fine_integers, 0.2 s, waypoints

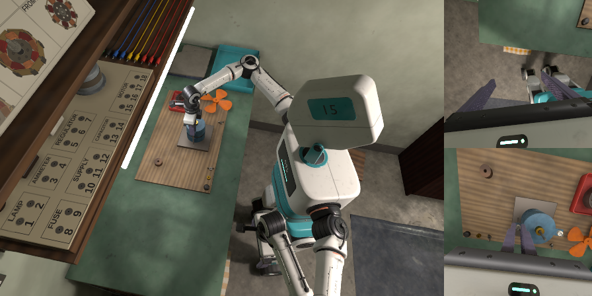R 486 -347 990, 0 0 -100, -26 -97 0, 14. L 272 240 1080, 0 0 -100, 0 -100 0, 128. Base. Camera 484 462 2103, -10 -53 -84, -99 9 6
48583,-34707,98973,-31137,4084,31,1381,27242,24028,107996,-31412,-16,0,12800,0,0,0

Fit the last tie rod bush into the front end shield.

48585,-34690,98585,-31126,4092,13,0,27217,24016,108011,-31417,-17,1,12800,-7,-1,0
